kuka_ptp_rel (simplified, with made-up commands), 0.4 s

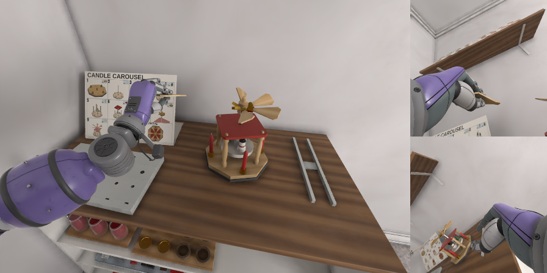R joints 0 58 38 85 140 -58 2, 437 -456 1019, 32 93 -18, 95 -33 1, 15, tips 15 26 125, 15 68 126, 7 43 74, -10 41 66. L joints 64 53 -46 115 -44 -42 104, 631 194 1108, 93 -18 -31, -33 -8 -94, 0, tips 15 -38 125, 24 -52 126, 7 -54 126, -10 -42 57. Torso joints 418. Base. Head 9 36. Camera 177 14 1314, 80 12 -59, 15 -99 0

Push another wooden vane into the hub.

R: PTP_REL {A1 -0.03, A2 -0.05, A3 -0.03, A4 0.02, A5 -0.03, A6 0.01, A7 -0.03}
R: GRIP(15.0)
L: PTP_REL {A1 5.96, A2 -10.38, A3 -6.33, A4 -8.08, A5 7.12, A6 6.63, A7 -0.68}
